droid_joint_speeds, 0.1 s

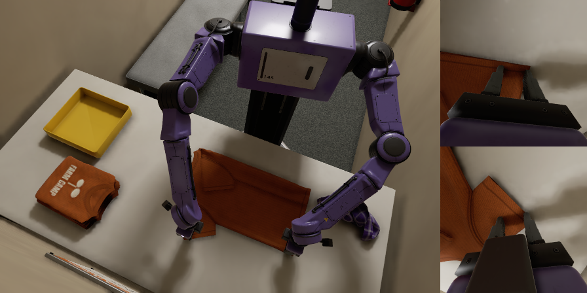R joints 99 15 28 60 -26 -56 -43, 609 -232 15, 0 0 -100, 98 -21 0, 42. L joints 76 20 80 61 -71 -84 -34, 590 120 15, 0 0 -100, 98 -21 0, 42. Torso joints 776. Base. Camera 850 -105 1093, -48 -7 -87, -19 98 2

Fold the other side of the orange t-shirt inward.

[-0.01, 0.00, 0.01, -0.02, 0.01, -0.01, -0.01, 0.56, -0.03, -0.05, -0.01, -0.07, -0.01, 0.03, -0.03, 0.55, -0.001, 0.000, 0.000, 0.00]
